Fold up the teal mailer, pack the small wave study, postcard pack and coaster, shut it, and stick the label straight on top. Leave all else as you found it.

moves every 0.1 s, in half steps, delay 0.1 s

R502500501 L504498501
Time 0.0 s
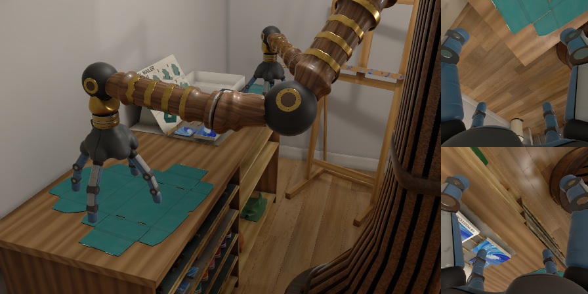C525 R550659702500600500474500404195t500390679i609500679m500609679r391500679e584598604 L431639480500600500526500596195t500610679i610500679m500390679r390500679e531573450

hold
L501494503500502500500
L500490506500508500500
L497488512500512500500
L496486516500518500500
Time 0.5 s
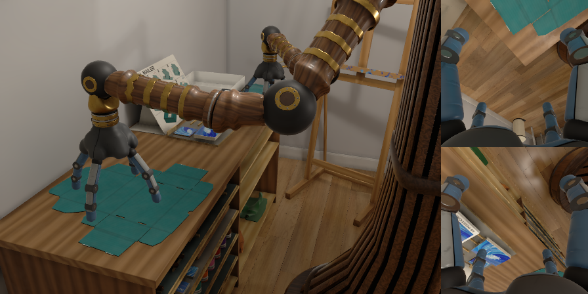C525 R550659702500600500474500404195t500390679i609500679m500609679r391500679e584598604 L431638481500600500530500595195t500610679i610500679m500390679r390500679e531573450

L496482520502522501500
L496478522502526501500
L493474523502530501500e475476497
L494470528502534501500e472472495
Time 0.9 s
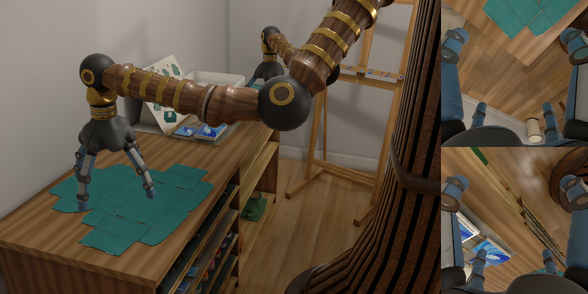C525 R550659702500600500474500404195t500390679i609500679m500609679r391500679e584598604 L429634485500600501547499588195t500610679i610500679m500390679r390500679e528571450

L492468531502540501500e470472499
L492466536502544501500e467470502
L494464538503546499500e465468501
L495460541503548499500e464466503
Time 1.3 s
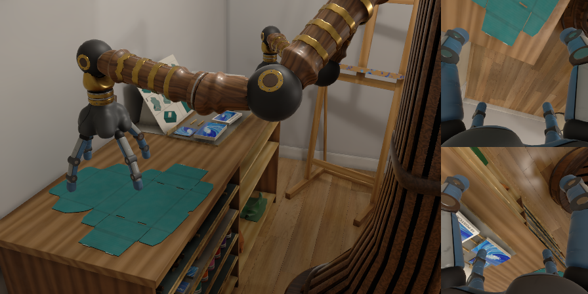C525 R550659702500600500474500404195t500390679i609500679m500609679r391500679e584598604 L427628492500600502572498569195t500610679i610500679m500390679r390500679e523565449

L496458543503552499500e464462505
L497458546503556499500e463460507
L500458545503558499500e463458507
L501454548503560499500e462458509
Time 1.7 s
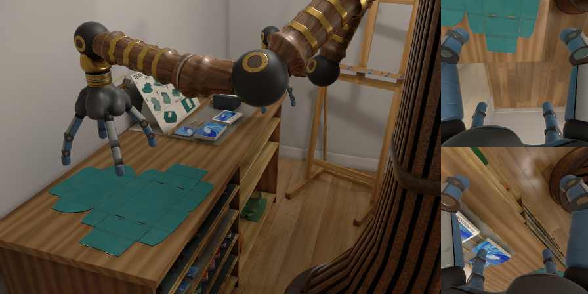C525 R550659702500600500474500404195t500390679i609500679m500609679r391500679e584598604 L426619502502600503594497535195t500610679i610500679m500390679r390500679e516557449

L503452548503560499500e460454510
L506454550503562497500e461454513
L506454550503564497500e462452515
L509456549503564497500e464452516
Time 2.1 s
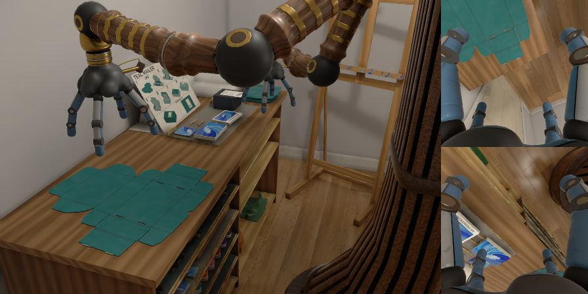C525 R550659702500600500474500404195t500390679i609500679m500609679r391500679e584598604 L426610512505600503599495487195t500610679i610500679m500390679r390500679e509548450

L512454547503562497500e463450518
L514454546504562495500e465450518
L517454545504562495500e466450521
L517456543504562495500e468450522
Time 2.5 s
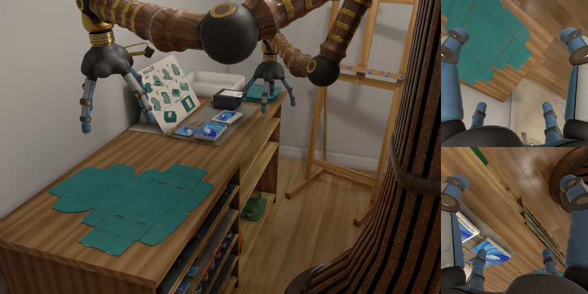C525 R550659702500600500474500404195t500390679i609500679m500609679r391500679e584598604 L428600522509600502581494442195t500610679i610500679m500390679r390500679e502537452

L518458541504560495500e469452524
L521460540504558495500e471454525
L520460538505554493500e473452526
L520460536503552493500e475452527
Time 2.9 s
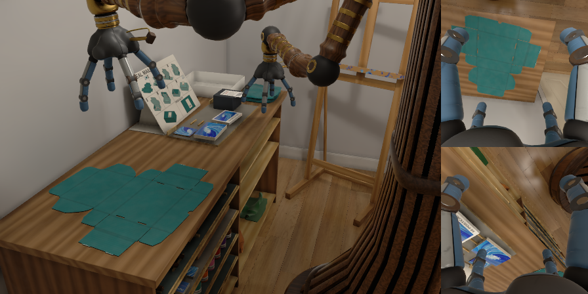C525 R550659702500600500474500404195t500390679i609500679m500609679r391500679e584598604 L432591531512599499547494412195t500610679i610500679m500390679r390500679e496527455

L520462531502550494500e477456525
L521466530504548495500e480460524
L521468528505544493500e482462525
L520470525505540493500e484466524
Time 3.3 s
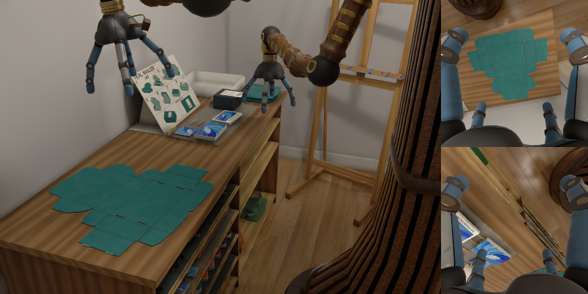C525 R550659702500600500474500404195t500390679i609500679m500609679r391500679e584598604 L435585537516599497514494401195t500610679i610500679m500390679r390500679e492517459

L519472523502538494500e487468523
L518476520502534494500e486470525
L515478517502530494500e490474520
L514480514504526495500e490482520
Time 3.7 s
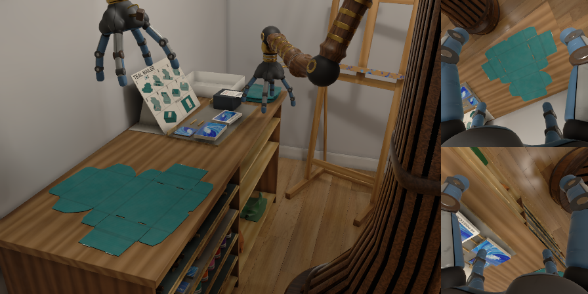C525 R550659702500600500473500404195t500390679i609500679m500609679r391500679e584598604 L439579542519598494482497402195t500610679i610500679m500390679r390500679e489509462

L513482511504520495500e491482518
L512486509501516496500e494488515
L510488508501514498500e494490515
L509492506501510498500e495492513
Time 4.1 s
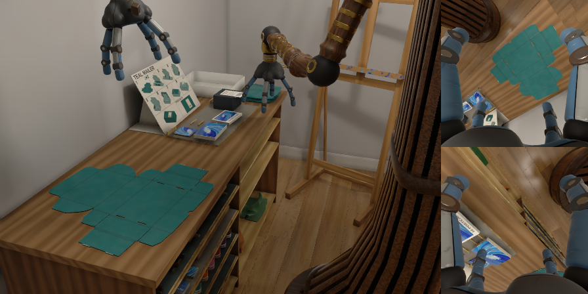C525 R550659702500600500474500404195t500390679i609500679m500609679r391500679e584598604 L441575545521598492467500406195t500610679i610500679m500390679r390500679e488505464

hold
L504496501
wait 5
L504498500
L506498500
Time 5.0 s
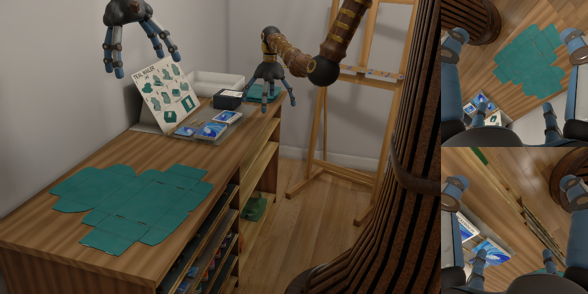C525 R550659702500600500474500404195t500390679i609500679m500609679r391500679e584598604 L442575545521597492464500407195t500610679i610500679m500390679r390500679e487504465

hold
hold
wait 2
R500498500
R494494498499500502500
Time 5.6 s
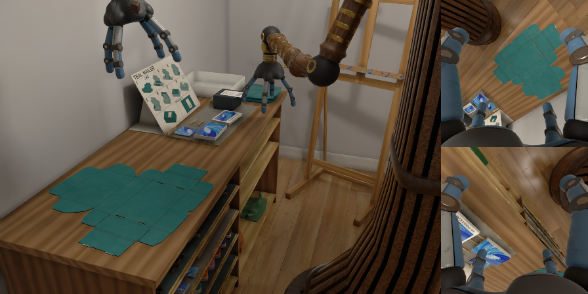C525 R550659702500600500474500404195t500390679i609500679m500609679r391500679e584598604 L442575545521597492464500407195t500610679i610500679m500390679r390500679e487504465

R486492497501502503500
R480490496500502504500e495498502
R475486497500502504500e494498504
R472482495500502504500e490496503
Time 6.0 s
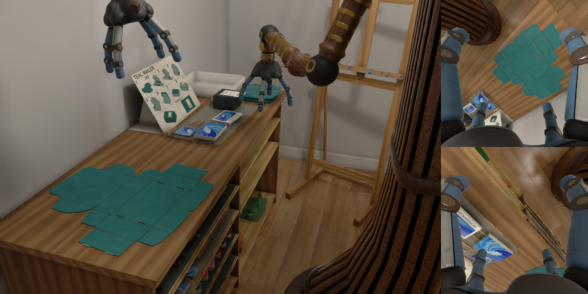C525 R546657701498600500472500404195t500390679i609500679m500609679r391500679e583597603 L442575545521597492464500407195t500610679i610500679m500390679r390500679e487504465

R464480492502502507500e489496502
R458476492502502507500e489494502
R452474490501504509500e486494503
R447470488501504509500e484492502
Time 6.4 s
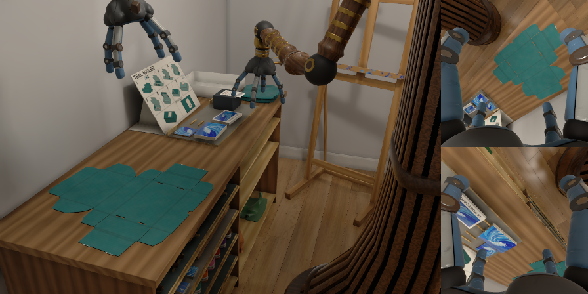C525 R537653700494600501471499404195t500390679i609500679m500609679r391500679e582597603 L442574545521597492464500407195t500610679i610500679m500390679r390500679e487504465

R443466486501504509500e482492502
R437460484500504511500e480492503
R434458481499506513500e480492503
R433454480499506513500e480490503
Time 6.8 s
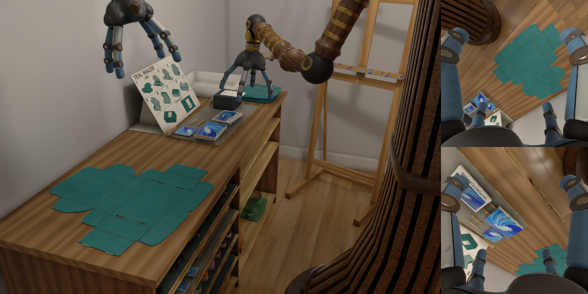C525 R525646697488599502468498405195t500390679i609500679m500609679r391500679e579595604 L442575545521597492464500407195t500610679i610500679m500390679r390500679e487504465

R430450477499504513500e480490503
R427444473499504514500e478490502
R424440470498506516500e476488501
R421436465498506516500e476486501
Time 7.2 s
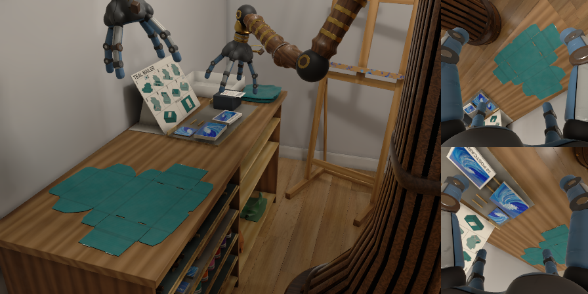C525 R506633691478597502464494407195t500390679i609500679m500609679r391500679e575594604 L442575545521597492464500407195t500610679i610500679m500390679r390500679e487504465

R421432461498504516500e476486501
R422428457496504516500e475486503
R424424453496504516500e474486505
R423420449496504516500e473486504
